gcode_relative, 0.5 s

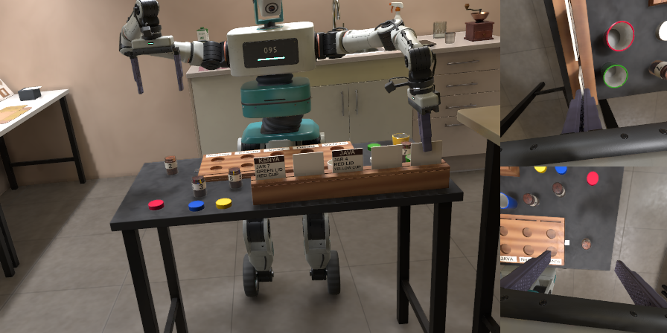R 401 -360 320, 0 0 -100, 0 -100 0, 128. L 597 461 127, -1 11 -99, -100 -8 0, 3. Base. Camera 1987 126 642, -92 -12 -36, -9 99 -10

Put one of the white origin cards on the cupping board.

T2 G91 G1 X-16.8 Y-23.6 Z43.8 A0.0 B0.0 C0.0 S0.0
